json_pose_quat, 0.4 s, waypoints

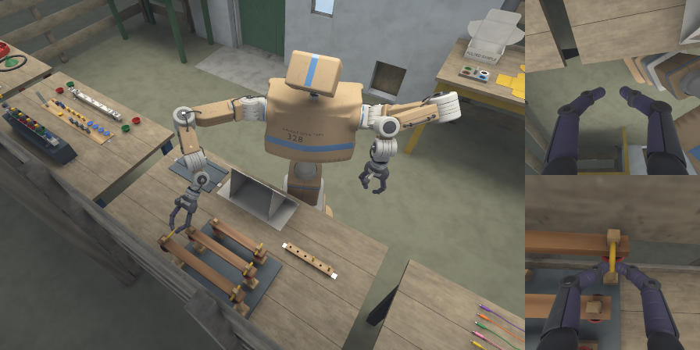R 551 -509 1115, 74 -35 -57, -42 -91 1, 5, tips 0 -12 146, 0 10 146. L 307 261 1204, 2 4 -100, -53 -85 -5, 20, tips 0 19 146, 0 -18 147. Base. Camera 1056 -22 2200, -60 -13 -79, -16 99 -4
{"right": {"position": [0.551, -0.509, 1.115], "rotation": [0.103, 0.866, -0.191, 0.450], "gripper": 0.005, "thumb": [0.000, -0.012, 0.146], "index": [0.000, 0.010, 0.146]}, "left": {"position": [0.307, 0.261, 1.204], "rotation": [0.023, -0.961, 0.274, -0.005], "gripper": 0.020, "thumb": [0.000, 0.019, 0.146], "index": [0.000, -0.018, 0.147]}, "base": [0.000, 0.000, 0.000]}

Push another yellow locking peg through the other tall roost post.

{"right": {"position": [0.558, -0.512, 1.114], "gripper": 0.000, "thumb": [0.000, -0.004, 0.143], "index": [0.000, -0.001, 0.142]}, "left": {"position": [0.307, 0.260, 1.204], "rotation": [0.019, -0.963, 0.269, -0.009], "gripper": 0.021, "thumb": [0.000, 0.018, 0.145], "index": [0.000, -0.019, 0.147]}}
